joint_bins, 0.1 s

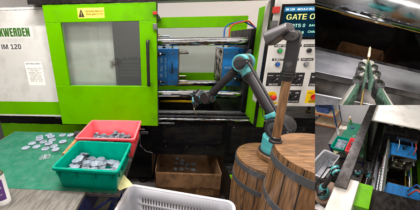R joints -40 39 137 -38 53 -128, 905 380 153, 78 2 -63, 2 -100 0, 2. Camera -918 583 756, 95 8 -31, 8 -100 -1

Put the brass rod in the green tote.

127 127 129 128 128 129 65
